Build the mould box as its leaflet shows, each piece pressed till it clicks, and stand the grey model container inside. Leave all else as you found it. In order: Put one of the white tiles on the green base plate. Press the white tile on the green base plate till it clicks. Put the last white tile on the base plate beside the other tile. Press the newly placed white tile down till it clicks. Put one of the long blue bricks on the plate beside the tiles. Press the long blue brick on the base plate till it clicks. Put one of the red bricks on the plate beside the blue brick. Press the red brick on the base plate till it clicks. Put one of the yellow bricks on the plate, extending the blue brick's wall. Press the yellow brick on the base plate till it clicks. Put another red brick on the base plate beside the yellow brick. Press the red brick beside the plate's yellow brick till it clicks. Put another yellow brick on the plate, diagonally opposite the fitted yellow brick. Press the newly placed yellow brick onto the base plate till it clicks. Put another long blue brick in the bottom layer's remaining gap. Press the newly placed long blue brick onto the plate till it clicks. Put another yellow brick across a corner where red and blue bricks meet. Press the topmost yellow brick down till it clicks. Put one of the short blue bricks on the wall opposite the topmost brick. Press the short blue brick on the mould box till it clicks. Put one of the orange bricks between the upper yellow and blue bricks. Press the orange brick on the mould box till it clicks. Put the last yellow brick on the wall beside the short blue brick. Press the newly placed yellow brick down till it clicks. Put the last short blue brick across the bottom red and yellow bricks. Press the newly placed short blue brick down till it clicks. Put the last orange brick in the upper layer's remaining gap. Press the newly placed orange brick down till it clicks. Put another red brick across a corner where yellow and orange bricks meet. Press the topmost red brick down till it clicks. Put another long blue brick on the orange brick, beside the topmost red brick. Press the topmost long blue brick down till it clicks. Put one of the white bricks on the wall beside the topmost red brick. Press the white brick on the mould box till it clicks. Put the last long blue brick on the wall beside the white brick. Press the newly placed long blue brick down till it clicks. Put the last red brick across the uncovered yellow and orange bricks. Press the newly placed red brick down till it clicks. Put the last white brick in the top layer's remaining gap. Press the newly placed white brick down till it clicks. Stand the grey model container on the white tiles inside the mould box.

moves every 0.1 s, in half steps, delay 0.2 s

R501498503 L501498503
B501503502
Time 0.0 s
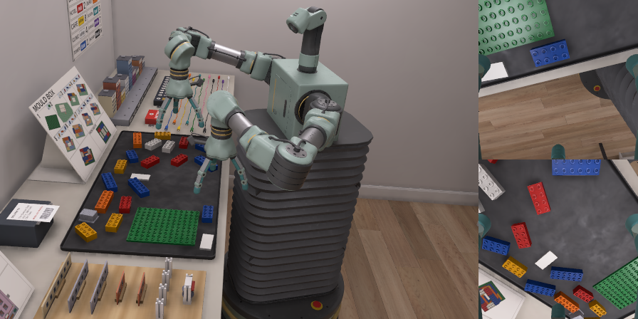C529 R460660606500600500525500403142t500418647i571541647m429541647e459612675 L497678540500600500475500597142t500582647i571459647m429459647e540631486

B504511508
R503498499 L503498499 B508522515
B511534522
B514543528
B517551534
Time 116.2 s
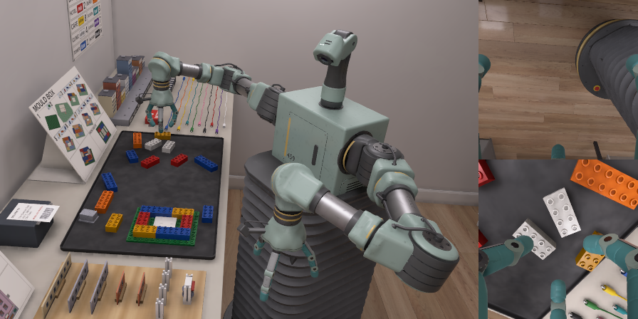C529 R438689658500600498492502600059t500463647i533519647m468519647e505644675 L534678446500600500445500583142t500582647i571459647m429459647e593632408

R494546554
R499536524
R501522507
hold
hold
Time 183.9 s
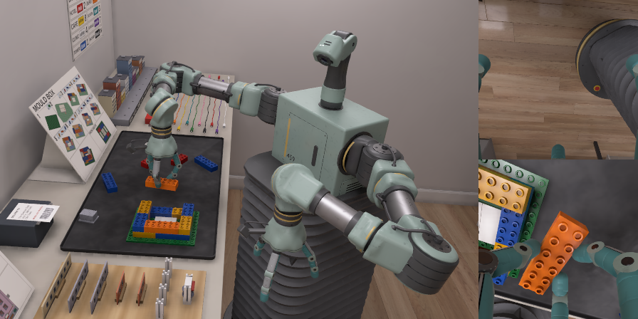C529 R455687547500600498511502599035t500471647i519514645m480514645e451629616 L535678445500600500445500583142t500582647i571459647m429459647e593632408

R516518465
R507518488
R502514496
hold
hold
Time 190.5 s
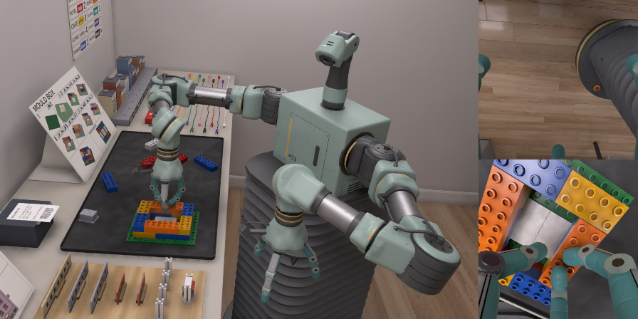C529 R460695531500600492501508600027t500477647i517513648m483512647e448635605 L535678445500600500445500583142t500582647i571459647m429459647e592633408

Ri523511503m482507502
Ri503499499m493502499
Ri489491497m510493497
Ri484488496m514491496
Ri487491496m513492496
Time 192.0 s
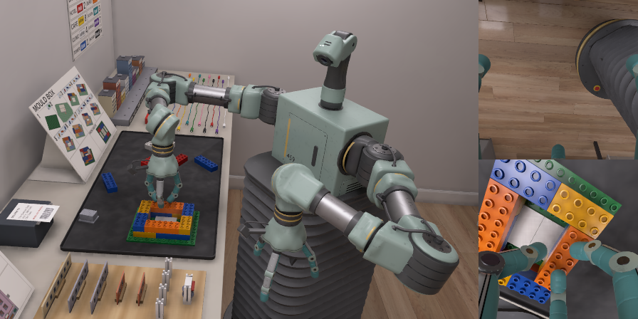C529 R456693532500600492501508600028t500478647i519511647m481511647e448633607 L535678445500600500445500583142t500582647i571459647m429459647e593632408

R501536503
R503542504
R502546505i503502502m497502502
R501546503i504503503m496502503
Rm495503504
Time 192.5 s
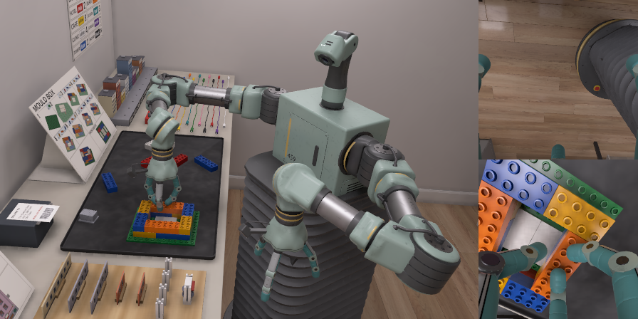C529 R456696532499600492501508600023t500478647i517509644m484509644e448635607 L535678445500600500445500583142t500582647i571459647m429459647e593632408

Ri505504505m494504505
hold
Ri506505506m494504506
Ri507505507m493504507
R502520501i508505507
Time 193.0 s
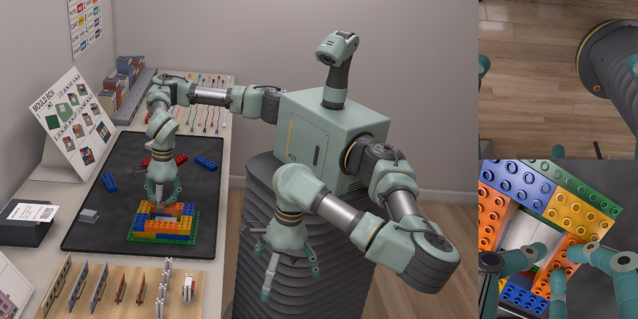C529 R456696532499600492501508600024t500478647i516509643m484510643e448635606 L535678445500600500445500583142t500582647i571459647m429459647e592632408

R503482499i509505507m492505507
R501444507499498497500i510506507m490505507
R501406523498494499500
R504398561497484501500t500493500i514506502m489505501
R508428608500470500500t500485500i511505497m490506497
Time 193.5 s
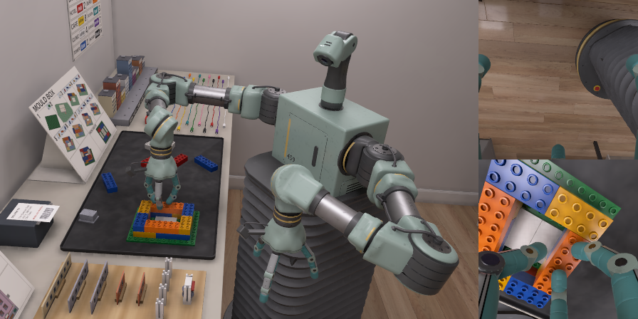C529 R455690532500600493500507600036t500478647i524515651m476514651e448631607 L534678445500600500445500583142t500582647i571459647m429459647e593632408

R508466644503456499500t500486500i507503496m493504496
R504488663504448500500i503501496
R504496667504440500500
R503498669506436501500i500500499
R506498668505434503500
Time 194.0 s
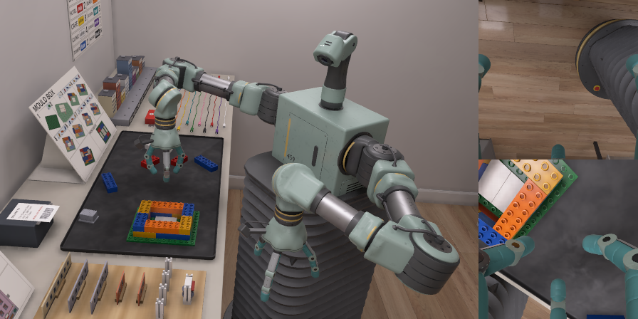C529 R456681559501600494472506596059t500463647i533519647m467519647e458627633 L535678445500600500445500583142t500582647i571459647m429459647e593632408

R506498668505434503500
R506498668505434503500
R506498668505436503500
R505508666505440503500
R505522661505444503500
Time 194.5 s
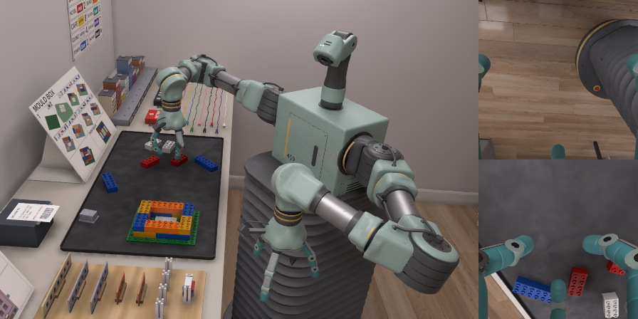C529 R456681594501600497432503573059t500463647i533519647m467519647e480633660 L535678445500600500445500583142t500582647i571459647m429459647e593632408

R506544639504456502500
R505568602504470502500e586534543
R503576563504482502500e555528524
R502568530
R501546512
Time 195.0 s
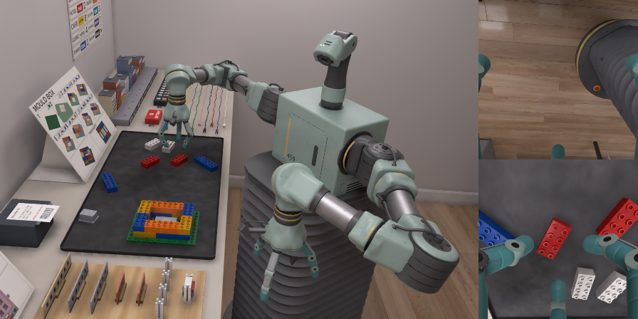C529 R457691619500600499414501551059t500463647i533519647m467519647e501642673 L535678446500600500445500583142t500582647i571459647m429459647e593632408

R503524504
hold
hold
hold
hold
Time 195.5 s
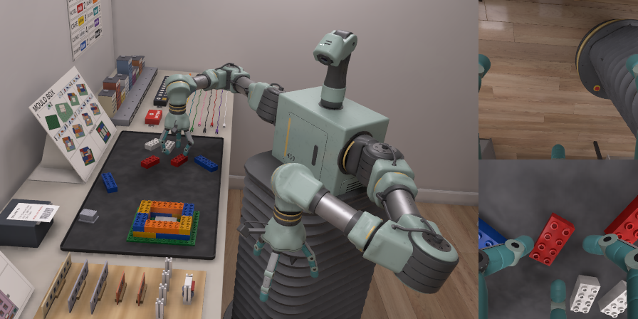C529 R457697621500600500413500550059t500463647i533519647m467519647e503643674 L534678445500600500445500583142t500582647i571459647m429459647e593632408

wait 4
R504504497
R504512497
R505524498
R503532499
R504532500
R502526501
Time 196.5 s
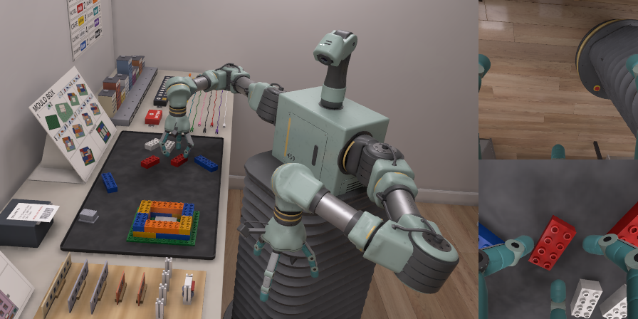C529 R457701621500600500413500550059t500463647i533519647m467519647e503643674 L534678445500600500445500583142t500582647i571459647m429459647e593632408

R502516501
hold
hold
Rt500505500i496498500m504497500
Rt500512500i489494500m511494500
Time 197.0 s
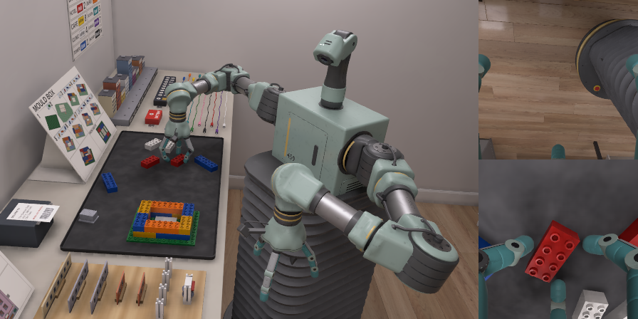C529 R457704621500600500413500550059t500463647i533519647m467519647e503644674 L534678445500600500445500583142t500582647i571459647m429459647e593632408

Rt500513500m511494500
Rt500512500i489494500m512494500
Rt500502498i498498498m502498498
Rt500505496i496495496m505495496
Rt500508495i494493495m506493495
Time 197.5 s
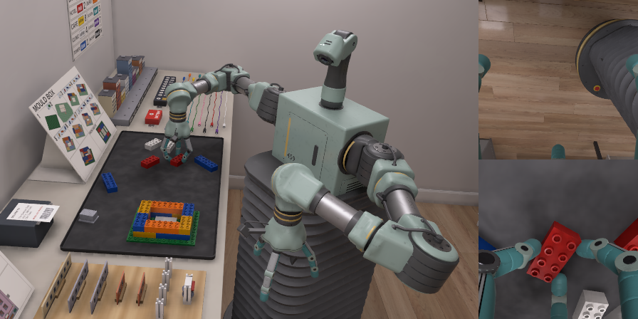C529 R457704621500600500413500550040t500471648i524515648m477515648e503644674 L535678445500600500445500583142t500582647i571459647m429459647e593632408

Ri495494497m505494497
Rt500510497i496495499m505493498
Rm504493498
Rt500509498i498495499m504492498
hold
